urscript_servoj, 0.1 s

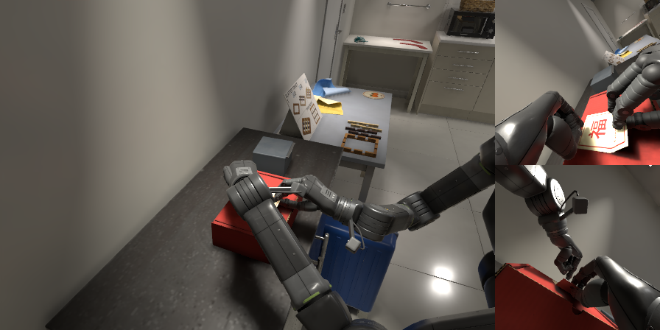R joints 27 9 -54 110 -57 -64 66, 522 0 93, 88 -1 -47, 47 -2 88, 0, tips 14 43 124, 23 54 125, 6 54 125, -10 43 55, -22 42 51. L joints 61 20 -44 75 80 -53 -29, 612 4 100, 23 -41 -88, -44 77 -47, 0, tips 21 -44 80, 17 -48 125, 7 -44 75, -10 -40 66, -22 -39 60. Torso joints 379. Base. Camera 368 601 587, 31 -78 -54, -92 -38 2
servoj([0.4717, 0.1573, -0.9451, 1.9199, -0.9980, -1.1132, 1.1524]) # right
rq_move(255) # right
set_thumb([0.014, 0.043, 0.124]) # right
set_index([0.023, 0.054, 0.125]) # right
set_middle([0.006, 0.054, 0.125]) # right
set_ring([-0.010, 0.043, 0.055]) # right
set_little([-0.022, 0.042, 0.051]) # right
servoj([1.0695, 0.3524, -0.7698, 1.3056, 1.3976, -0.9197, -0.5056]) # left
rq_move(255) # left
set_thumb([0.021, -0.044, 0.080]) # left
set_index([0.017, -0.048, 0.125]) # left
set_middle([0.007, -0.044, 0.075]) # left
set_ring([-0.010, -0.040, 0.066]) # left
set_little([-0.022, -0.039, 0.060]) # left
set_torso([0.379])
set_base([0.000, 0.000, 0.0000])

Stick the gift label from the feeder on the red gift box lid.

set_thumb([0.015, 0.056, 0.119]) # right
set_index([0.021, 0.045, 0.122]) # right
set_middle([0.005, 0.047, 0.121]) # right
set_ring([-0.010, 0.042, 0.056]) # right
servoj([1.0598, 0.3487, -0.7703, 1.2988, 1.3976, -0.9118, -0.5178]) # left
set_ring([-0.010, -0.041, 0.067]) # left
set_little([-0.022, -0.039, 0.059]) # left
set_base([0.000, 0.000, 0.0001])
